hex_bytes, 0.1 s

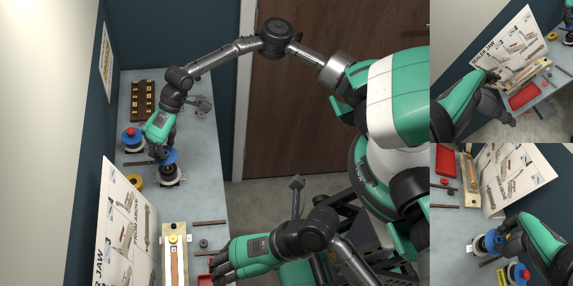R -145 978 718, -1 100 0, -57 0 -82, 16, tips 15 28 125, 25 58 127, 6 59 126, -10 43 56, -22 42 51. L 58 816 322, 0 100 0, 100 0 -1, 96, tips 15 12 123, 21 -106 124, 4 -106 125, -13 -107 122, -28 -104 102. Camera 1115, 0 79 61, 100 0 0

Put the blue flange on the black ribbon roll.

8037FF87F7E183681EFD5800800800800800800800800800800800800800800800800800800800800800000800800800800800800800800800800800800800800800
